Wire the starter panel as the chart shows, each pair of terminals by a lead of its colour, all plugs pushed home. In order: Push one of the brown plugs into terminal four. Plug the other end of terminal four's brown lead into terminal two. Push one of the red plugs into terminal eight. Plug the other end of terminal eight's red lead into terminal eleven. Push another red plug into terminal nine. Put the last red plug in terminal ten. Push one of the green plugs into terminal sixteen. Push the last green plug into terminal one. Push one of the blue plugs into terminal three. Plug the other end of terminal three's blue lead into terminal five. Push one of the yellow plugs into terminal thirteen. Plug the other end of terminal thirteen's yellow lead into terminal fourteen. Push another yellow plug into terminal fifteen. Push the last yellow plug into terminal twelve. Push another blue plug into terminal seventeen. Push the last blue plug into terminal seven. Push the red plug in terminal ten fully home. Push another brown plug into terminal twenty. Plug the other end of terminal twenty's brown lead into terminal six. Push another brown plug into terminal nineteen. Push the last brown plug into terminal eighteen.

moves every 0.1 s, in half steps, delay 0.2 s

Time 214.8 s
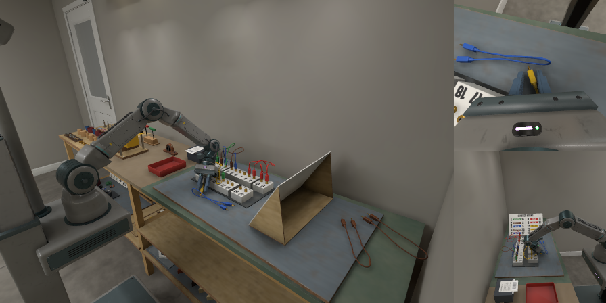C521 R467654504479578442407502537027e417553509

hold
R496508499494500509473
hold
hold
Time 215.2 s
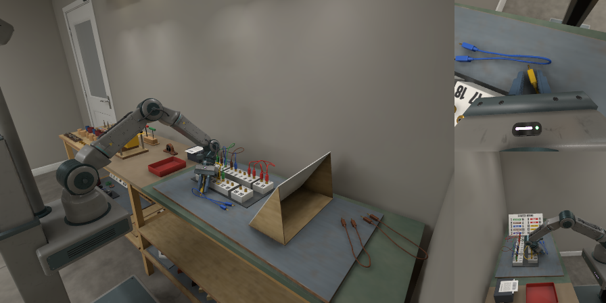C521 R467654504479579442407503537026e417553509

hold
hold
hold
R494474499498500508500
R492442498503504505500
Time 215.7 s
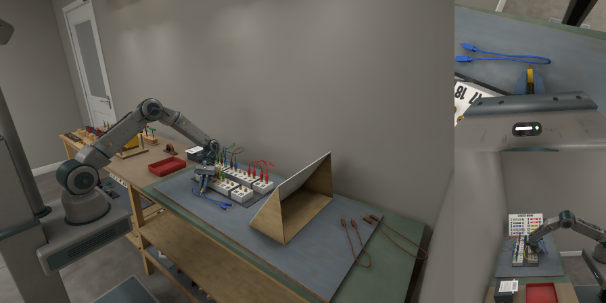C521 R467654504479579442407503538012e417553509

R490430500514510495500
R487434501524516485500
R487440503527520480500
R487446503528522478500
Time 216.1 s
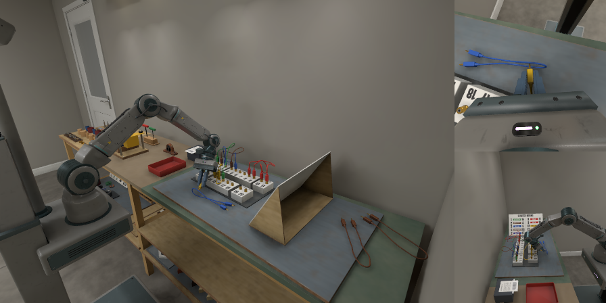C521 R465643504477582448409502542012e413541502

R488450505526520477500
R490452508526520477500
R492458515526518477500
R495462519526516475500
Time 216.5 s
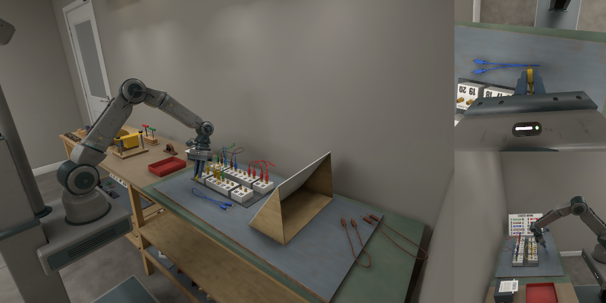C521 R463632505485594468417506556012e403526492

R500468527527514474500
R502472535527514474500
R504478542528510476500
R507482549529508474500
